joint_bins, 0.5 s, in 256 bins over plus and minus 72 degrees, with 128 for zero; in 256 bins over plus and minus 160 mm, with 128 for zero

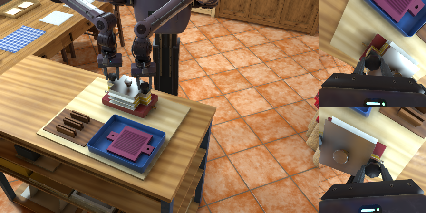R joints 118 52 -122 125 -73 8 -31, 392 -217 151, 0 0 -100, 17 -99 0, 42. L joints 122 -5 -128 93 -48 30 18, 453 -49 152, 0 0 -100, 17 -99 0, 42. Torso joints 784. Base. Camera 1584 166 1052, -74 -10 -67, -11 99 -2

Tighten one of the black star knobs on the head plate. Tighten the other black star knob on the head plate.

122 130 135 128 123 126 233 72 130 126 125 129 132 130 25 72 128 128 128 128
